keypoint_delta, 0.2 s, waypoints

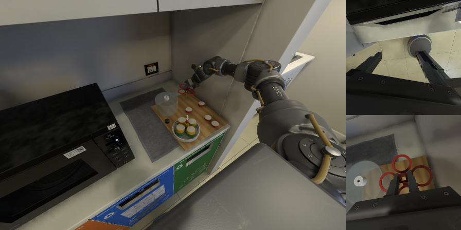R 104 504 771, -34 78 53, 84 -1 54, 21. L -439 266 0, 0 100 0, 98 0 21, 110. Base. Head -32 46. Camera 1586, 0 72 69, 100 0 0

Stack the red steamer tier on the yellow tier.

R496487449518500510482501487 L500500500 B500500500
